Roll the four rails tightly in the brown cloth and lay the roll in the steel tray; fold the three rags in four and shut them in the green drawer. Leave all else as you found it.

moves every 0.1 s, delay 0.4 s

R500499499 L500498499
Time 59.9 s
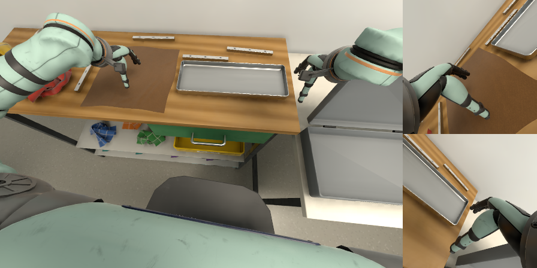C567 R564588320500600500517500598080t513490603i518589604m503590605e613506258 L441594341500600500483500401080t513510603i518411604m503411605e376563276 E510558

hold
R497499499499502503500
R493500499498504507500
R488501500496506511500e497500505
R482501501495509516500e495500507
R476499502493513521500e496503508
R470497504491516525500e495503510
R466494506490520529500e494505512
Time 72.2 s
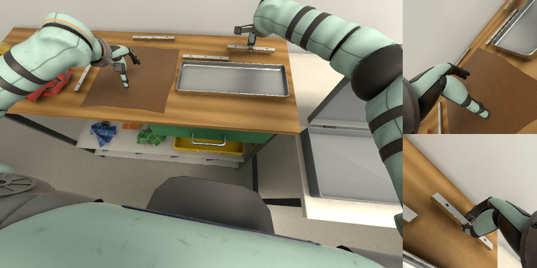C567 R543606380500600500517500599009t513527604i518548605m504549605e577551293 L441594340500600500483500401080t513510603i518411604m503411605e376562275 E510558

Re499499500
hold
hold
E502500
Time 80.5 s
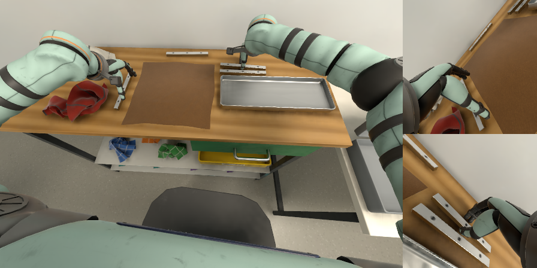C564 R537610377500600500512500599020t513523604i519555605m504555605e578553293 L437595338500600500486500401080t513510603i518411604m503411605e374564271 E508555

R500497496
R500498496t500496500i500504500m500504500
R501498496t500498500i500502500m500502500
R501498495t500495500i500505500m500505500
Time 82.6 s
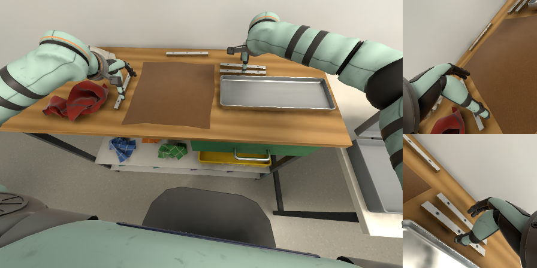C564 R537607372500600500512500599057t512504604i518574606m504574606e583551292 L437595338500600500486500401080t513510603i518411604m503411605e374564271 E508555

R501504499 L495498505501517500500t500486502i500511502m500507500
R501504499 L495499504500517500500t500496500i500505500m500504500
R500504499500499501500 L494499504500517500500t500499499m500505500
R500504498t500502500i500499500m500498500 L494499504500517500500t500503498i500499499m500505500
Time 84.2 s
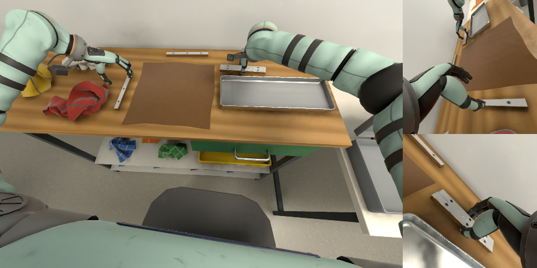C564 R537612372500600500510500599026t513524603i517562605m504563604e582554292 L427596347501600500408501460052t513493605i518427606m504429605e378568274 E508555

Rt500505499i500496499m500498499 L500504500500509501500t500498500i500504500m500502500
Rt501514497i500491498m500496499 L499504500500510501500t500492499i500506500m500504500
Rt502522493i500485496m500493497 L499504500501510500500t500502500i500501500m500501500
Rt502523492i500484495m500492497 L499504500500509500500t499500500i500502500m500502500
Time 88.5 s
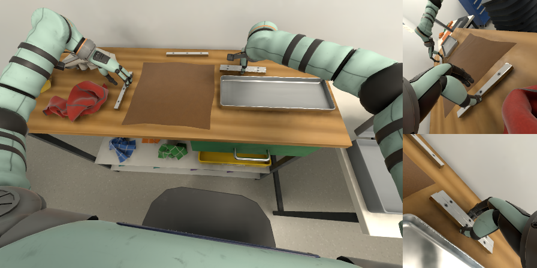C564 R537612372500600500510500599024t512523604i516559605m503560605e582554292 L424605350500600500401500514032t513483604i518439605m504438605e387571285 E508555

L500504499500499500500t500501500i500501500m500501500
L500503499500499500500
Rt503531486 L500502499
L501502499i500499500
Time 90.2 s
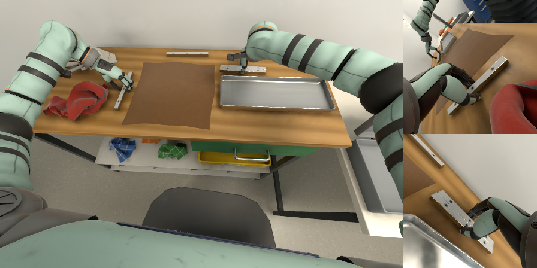C564 R537612372500600500510500599024t512523604i516559605m503560605e582554292 L423612349500600500401500511021t513477604i518443605m504445605e388574284 E508555

Lt500496500i500504500
Lt500501500i500504500
Lt500495498i500503499m500503499
Rt502531486 Lt502482493i499511496m500508498
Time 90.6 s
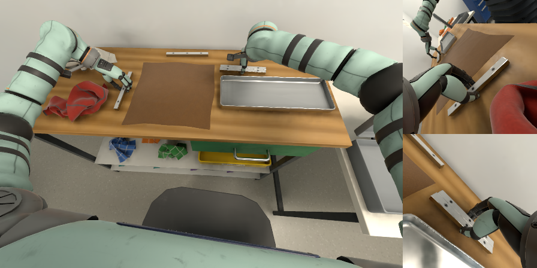C564 R537612372500600500510500599024t512523604i516559605m503560605e582554292 L423612349500600500401500511014t513474604i518447605m504449606e387574284 E508555

Lt503470486i499518491m500511496
Lt504468484i499520490m500511495
Rt503531486 Li499520490m501511495
Lm501511495
hold
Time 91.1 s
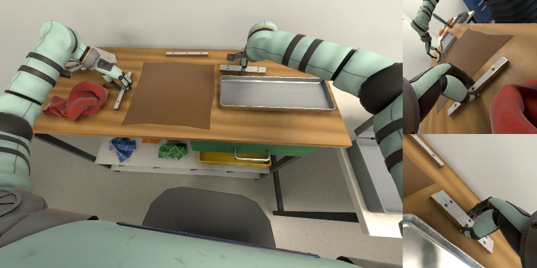C564 R537612372500600500510500599024t512523604i516559605m503560605e582554292 L423612349500600500401500511011t513473604i518449605m504449605e387574284 E508555

hold
hold
hold
L501496497
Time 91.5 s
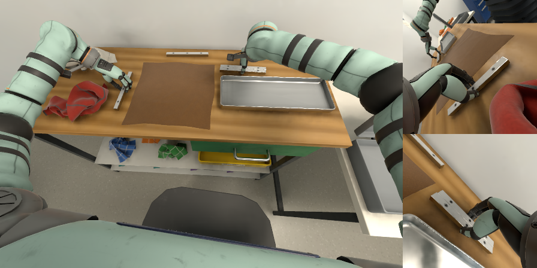C564 R537612372500600500510500599024t512523604i516559605m503560605e582554292 L423612349500600500401500511009t513471604i520450605m504449605e388574284 E508555

hold
hold
L502497498
hold
L501496499
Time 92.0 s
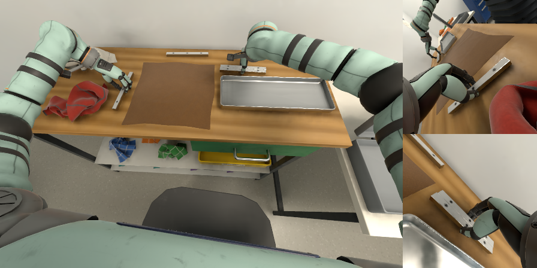C564 R537612372500600500510500599024t512523604i516559605m503560605e582554292 L423612349500600500401500510009t513471604i520451605m504449605e387574283 E508555

L501493499
L502491498
L502490498
L502489499
L502489499
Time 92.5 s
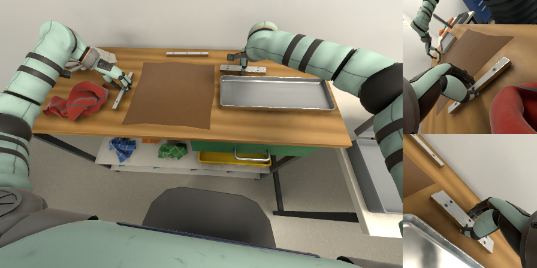C564 R537612372500600500510500599024t512523604i516559605m503560605e583554292 L423612349500600500401500511009t513471604i520451605m504449605e387574283 E508555

L503490500500497500500
L508490502500492500500
L513491504501487500500t505469484m500512494
L514492505501485500500
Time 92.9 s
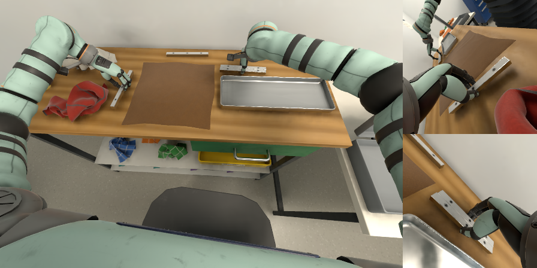C564 R537612372500600500510500599024t512523604i516559605m503560605e583554292 L424608349500600500401500511009t513471604i520451605m504449605e387572283 E508555

L514492504500485500500
L514492504500486500500
L514492505500486499500e503505501
Rm500488495 L514492505500485499500
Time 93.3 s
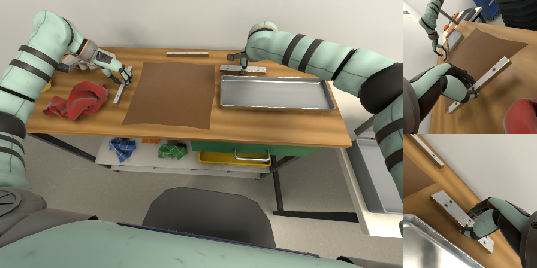C564 R537612372500600500510500599024t512523604i516559605m503560605e583554292 L427605351500600500400500496009t513472604i520451605m504449605e386572283 E508555

L516493506501485500500
Ri501478493 L519494510501484500500
Rm501489496 L523496513500483500500
L524497515500482500500
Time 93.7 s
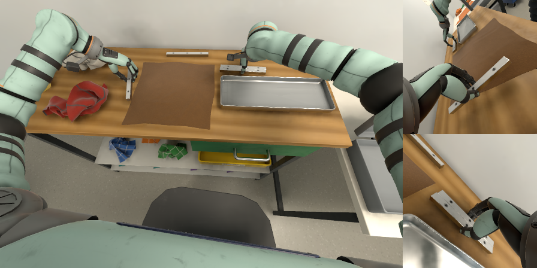C564 R537612372500600500510500599024t512523604i516559605m503560605e583554292 L433602353500600500403500474009t514472604i520451605m504449605e386573283 E508555

L524497515501482500500
Ri499479493 L524497515501483500500
L525497515501483500500
L524497515501482500500
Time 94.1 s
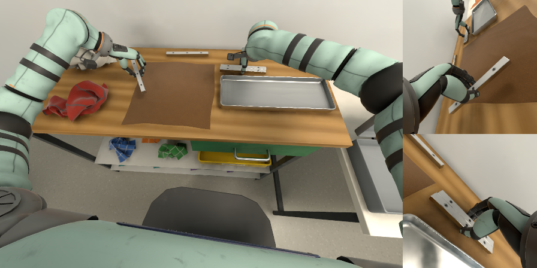C564 R537612372500600500510500599024t512523604i518559605m503560605e583554292 L441601358500600500411500454009t514472604i520451605m504449605e388573285 E508555

L524497515501482500500
L524497515500483500500
L524497515500483500500
L524497514501483500500t506469484i496520490m500512494
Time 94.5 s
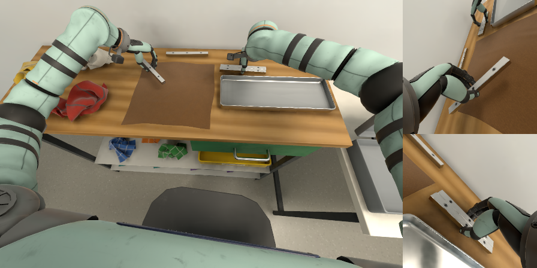C564 R537612372500600500511500599024t512523604i518559605m503560605e582554292 L452601366500600500429500429009t514472604i520451605m504449605e396573292 E508555

L524497514501482500500
L524497515501482501500
L522499514501484501500
L516501511500487500500
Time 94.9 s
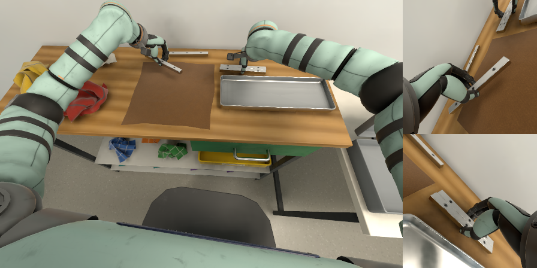C564 R537612372500600500511500599024t512523604i518559605m503560605e582554292 L461601372500600499448500415009t514472604i520451605m504449605e403573297 E508555

L511503509500490500500
L510505508501491501500
L510504508501491501500
L510504507500491500500
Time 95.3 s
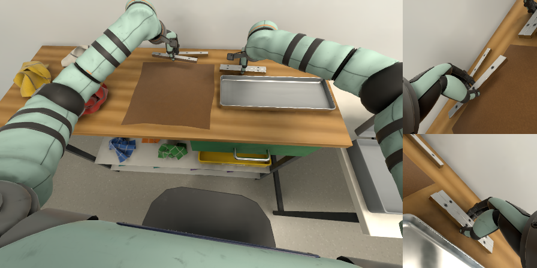C564 R537612372500600500511500599024t512523604i518559605m503560605e582554291 L471602379500600500472500404009t516472604i519450605m504451604e415572303 E508555

Rt503531486 L510504507500491500500t502468483
L510504508501491500500
L508503506501493500500
L504500502501496501500
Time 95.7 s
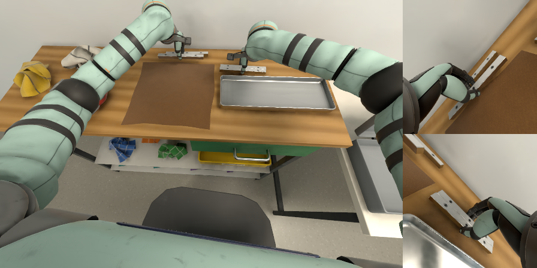C564 R537612372500600500511500599024t512523604i518559605m503560605e582554291 L477605384500600500488500401009t516472604i519450605m504451604e425572306 E508555

hold
L500497498500500500500
hold
hold
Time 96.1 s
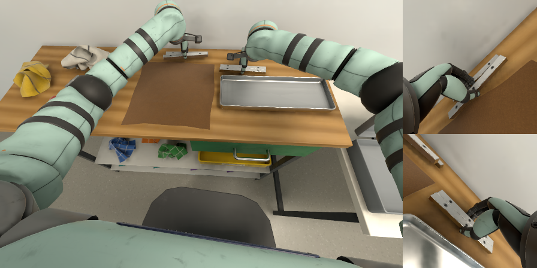C564 R537612372500600500511500599024t513523604i518559605m503560605e582554291 L480607388500600500500500400009t515472604i519450605m504451604e431572307 E508555

hold
hold
hold
hold
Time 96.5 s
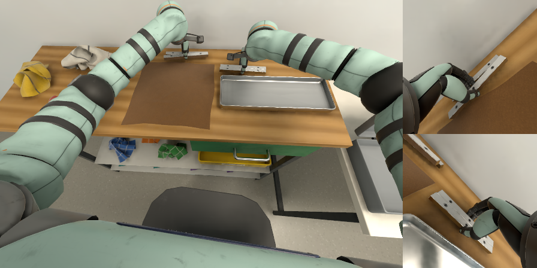C564 R537612372500600500511500599024t513523604i518559605m503560605e582554291 L480607388500600500500500400009t515472604i519450605m504451604e431572307 E508555

hold
hold
Rt503531486i499478492 Lt502469484
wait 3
Ri497479493
hold
hold
Ri499478492
hold
Lt501469484
hold
hold
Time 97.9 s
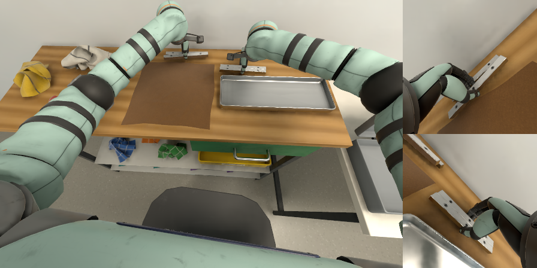C564 R537612372500600500510500599024t513523604i517559605m503560605e582554291 L480607388500600500500500400009t515472604i519450605m504451604e431572307 E508555

hold
hold
hold
L500498499500502500500
L500500500500504500500
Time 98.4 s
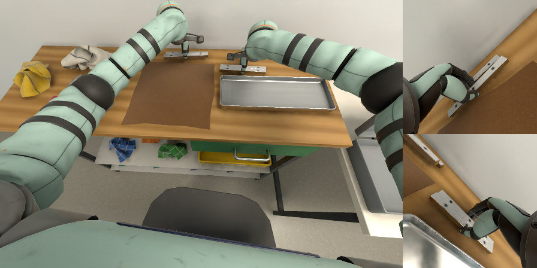C564 R537612372500600500510500599024t513523604i517559605m503560605e582554291 L480607388500600500500500400009t514472604i519451605m504450604e432572307 E508555

L500500500500504500500
L500500499500504500500
L500500499500505500500
L501500499501505500500
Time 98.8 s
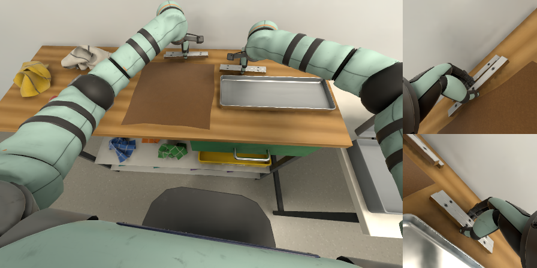C564 R537612372500600500510500599024t513523604i517559605m503560605e582554291 L480607388500600500499500400009t514472604i519451605m504450604e431572307 E508555

L501500499
L500500499
L500501498
L500501498
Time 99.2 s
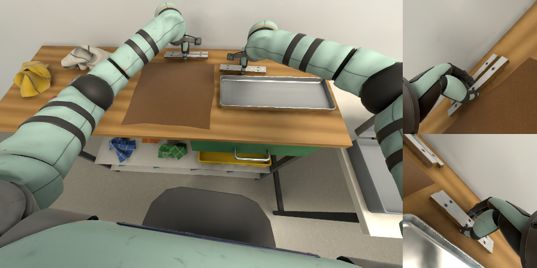C564 R537612372500600500510500599024t513523604i517559605m503560605e582554291 L480609388500600500491500400009t514472604i519451605m504450604e431572307 E508555

L501500498
L501500498t502476489i498516493m500509496
Lt500491497i499505498m500503499
Lt500501500i500499500m500499500
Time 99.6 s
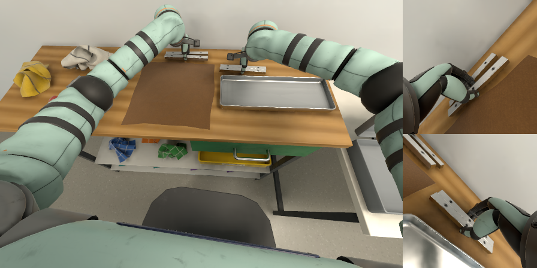C564 R537612372500600500510500599024t513523604i517559605m503560605e582554291 L480610389500600501490501401009t514472604i519451605m504450604e431572307 E508555

Ri500478492 Lt500501500i499498500m500499500
L500499499t500501500i500498500m500498500
Lt500501500i500498500m500497500
Lt500501499i500497500m500496500
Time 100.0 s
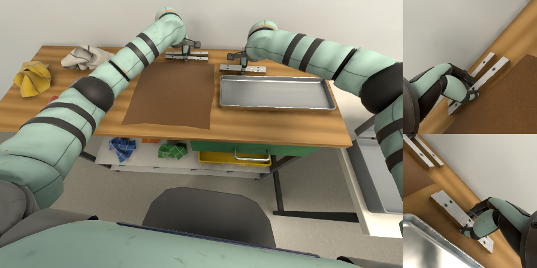C564 R537612372500600500510500599024t513523604i517559605m503560605e582554291 L481611389500600501490501401010t513473604i520451605m504450605e431573307 E508555

Lt500501499i500499500m500495500
hold
Lm500496501
Lm500496501
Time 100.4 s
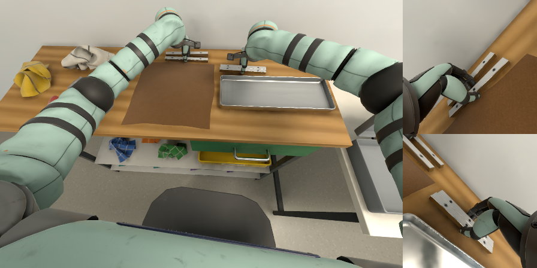C564 R537612372500600500510500599024t513523604i517559605m503560605e582554292 L480611389500600501490501401015t513476604i520447605m504449604e431573307 E508555

Lm500496502
hold
hold
L500496499t499501501i498498501
L499493499i498497501m500498501
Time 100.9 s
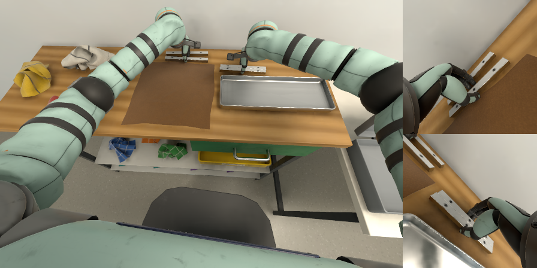C564 R537612372500600500510500599024t513523604i517559605m503560605e582554292 L480611389500600501490501401017t513476604i520447605m504446604e431573307 E508555

L500491498
L500491498
L500491498m500501500
L500491499t500502500i500497500m500499500
L500494500t500503500m500498500
